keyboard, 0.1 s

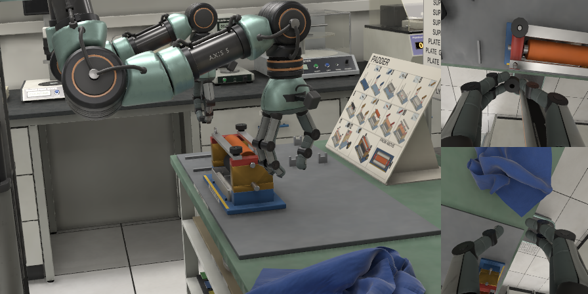R 97 316 1193, 0 100 0, -84 0 -55, 36, tips 0 -27 145, 12 26 147, -12 26 147. L -51 332 1741, 0 100 0, 26 0 -97, 16, tips 0 15 145, 12 -16 146, -12 -20 146. Base. Camera 1332, -1 23 97, 100 5 0

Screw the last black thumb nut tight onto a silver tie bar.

L> d6 f1 w1 x15
